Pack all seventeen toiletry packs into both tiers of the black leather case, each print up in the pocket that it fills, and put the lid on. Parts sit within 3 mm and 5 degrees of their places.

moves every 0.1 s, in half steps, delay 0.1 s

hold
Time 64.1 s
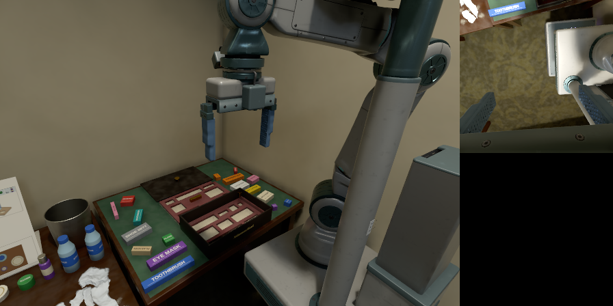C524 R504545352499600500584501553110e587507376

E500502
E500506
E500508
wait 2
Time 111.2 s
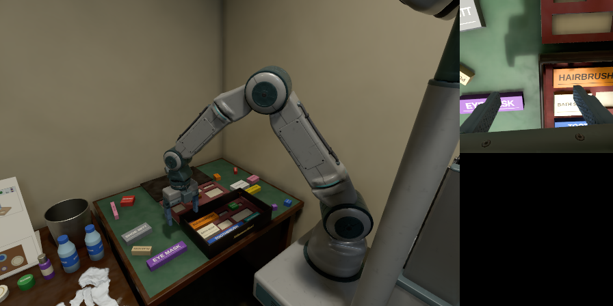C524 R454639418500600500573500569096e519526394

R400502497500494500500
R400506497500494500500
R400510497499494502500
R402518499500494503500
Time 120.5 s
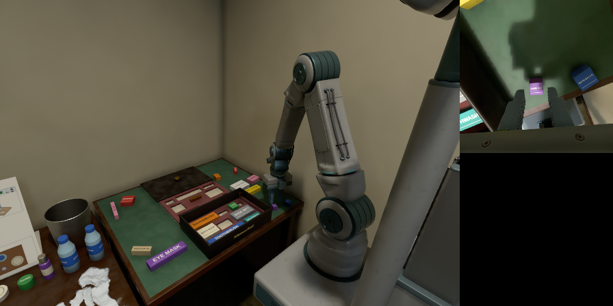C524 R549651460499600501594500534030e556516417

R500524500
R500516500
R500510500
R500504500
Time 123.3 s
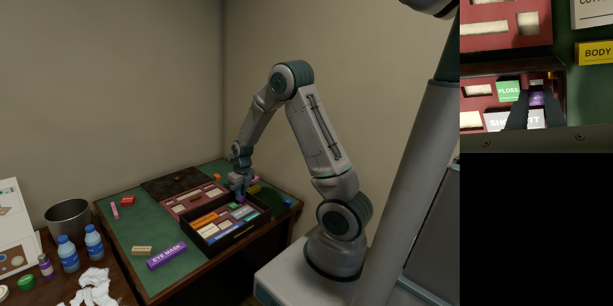C524 R512650464499600501577500564019e541521418

hold
R500514500
R500524500
R500524500
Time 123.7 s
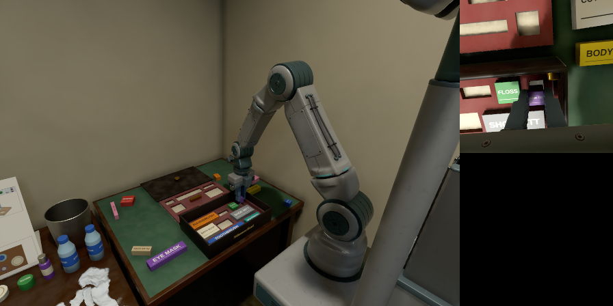C524 R512652464499600501577500564019e539523419

R502518501
R502514501
R500512500
hold
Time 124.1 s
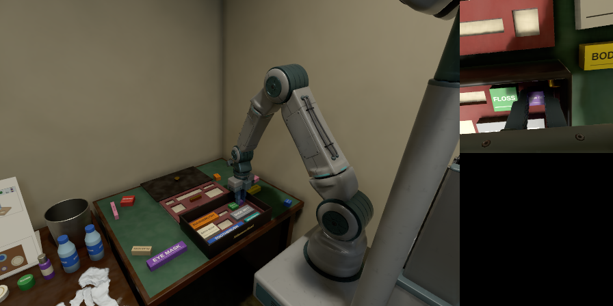C524 R512656464499600501577500564019e538524421

R500502500
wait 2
R500500500500498500510
R500500500500498500504
hold
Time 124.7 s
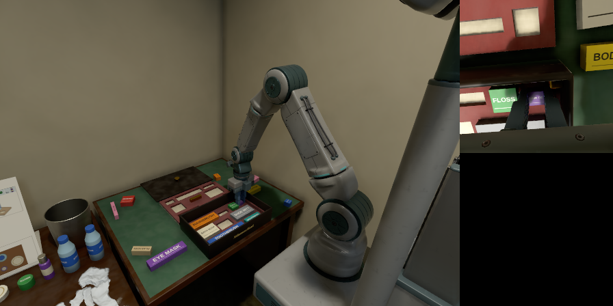C524 R512656464499600501576500565027e538525421

hold
R500488500
R500466500
R500440506500502500500
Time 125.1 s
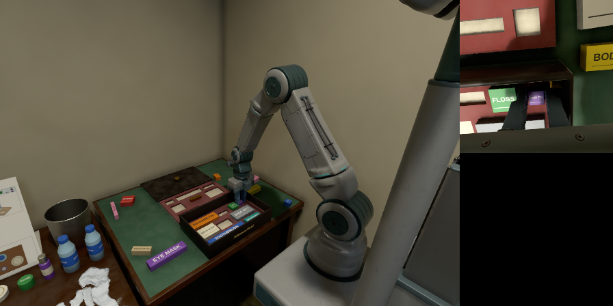C524 R512654464499600500576500565023e539523420

R500422518500506500500e522472461
R498428546500512500500
R494450579500518500500
R495476603498524499500
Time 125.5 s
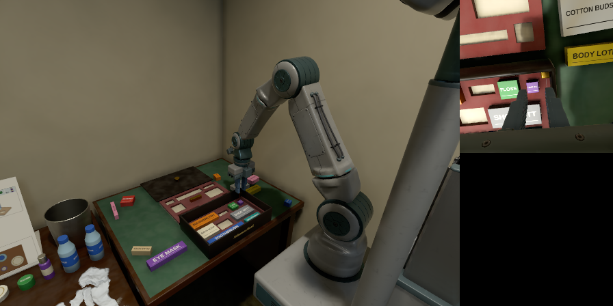C524 R512639471499600501580500560023e542520416

R496492611498528499500
R496498611500528500500
R496500614502528501500
R496502614502526501504
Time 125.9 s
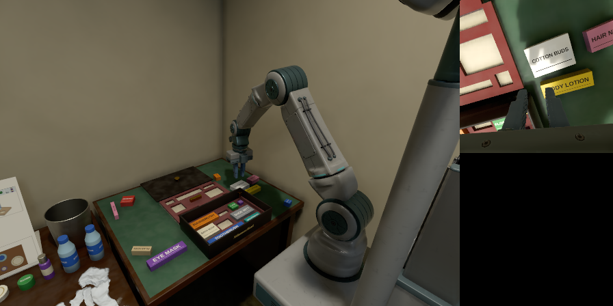C524 R510637492500600500589500545023e538527426

R494504613500526500500
R494508613501528498500
R496512611503528500500
R495522608502526501500
